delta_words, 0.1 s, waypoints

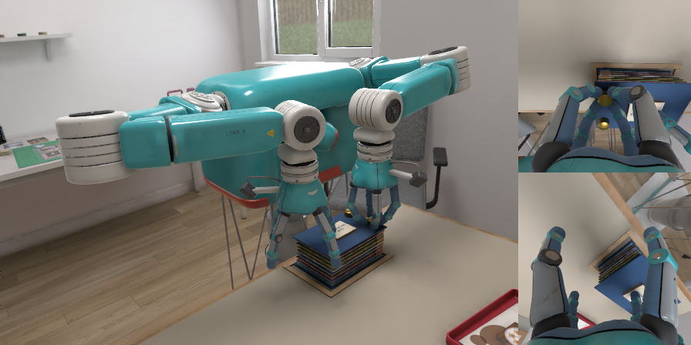R 49 359 575, 1 100 0, 78 -1 63, 126, tips 0 -73 123, 72 0 123, 0 73 123, -72 0 123. L 190 362 652, 0 100 -1, -11 -1 -99, 15, tips 0 15 121, 14 0 122, 0 -14 122, -15 0 122. Base. Camera 1308, -3 36 93, 100 8 0

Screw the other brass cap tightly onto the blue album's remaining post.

R down 1 away 1 tipleft 1 close 9t500500500i501500499m500496501r500500500 L up 2 away 1 cw 27 close 15t500494497i491500495m500510495r510500495 B500500500
